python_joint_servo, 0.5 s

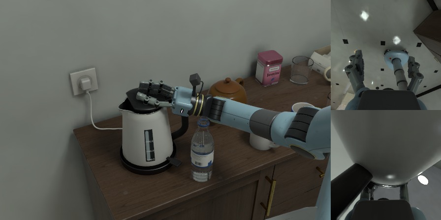R joints 19 38 45 158 -58 44, 596 -518 250, 90 36 25, -31 92 -23, 22. L joints 53 0 62 0 -115 0, 612 242 253, 0 0 -100, 0 -100 0, 104. Torso joints 558. Camera 118 247 849, 37 -71 -59, -89 -45 -3
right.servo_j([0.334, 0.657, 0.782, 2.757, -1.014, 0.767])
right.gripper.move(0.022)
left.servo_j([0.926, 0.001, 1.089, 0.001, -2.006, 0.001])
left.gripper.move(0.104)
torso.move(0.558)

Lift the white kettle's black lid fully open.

right.servo_j([0.230, 0.800, 0.992, 2.657, -0.904, 1.057])
right.gripper.move(0.019)
left.servo_j([0.930, 0.000, 1.082, 0.000, -2.003, -0.001])
